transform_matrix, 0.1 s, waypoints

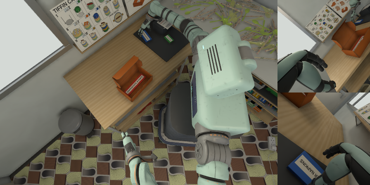R 386 -628 822, 0 0 -100, 82 58 0, 78, tips 13 -6 105, 18 84 106, 3 85 105. L 398 209 1012, 21 -27 -94, -57 75 -34, 36, tips 13 -15 104, 18 -63 106, 4 -63 105. Base. Camera 276 236 1764, 12 -34 -93, -99 -9 -9
right matrix: -0.578 0.816 0.004 0.386 0.816 0.578 0.003 -0.628 0.000 0.005 -1.000 0.822; gripper: 0.078; thumb: 0.013 -0.006 0.105; index: 0.018 0.084 0.106; middle: 0.003 0.085 0.105
left matrix: -0.797 -0.566 0.210 0.398 -0.603 0.749 -0.273 0.209 -0.003 -0.344 -0.939 1.012; gripper: 0.036; thumb: 0.013 -0.015 0.104; index: 0.018 -0.063 0.106; middle: 0.004 -0.063 0.105
base: 0.000 0.000 0.000

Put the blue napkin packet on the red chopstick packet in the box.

right matrix: -0.575 0.818 -0.007 0.387 0.818 0.575 -0.002 -0.630 0.003 -0.007 -1.000 0.818; index: 0.018 0.085 0.105
left matrix: -0.797 -0.566 0.209 0.399 -0.603 0.749 -0.274 0.208 -0.001 -0.345 -0.939 1.011; thumb: 0.014 -0.014 0.104; index: 0.018 -0.064 0.105
base: 0.000 0.000 0.002
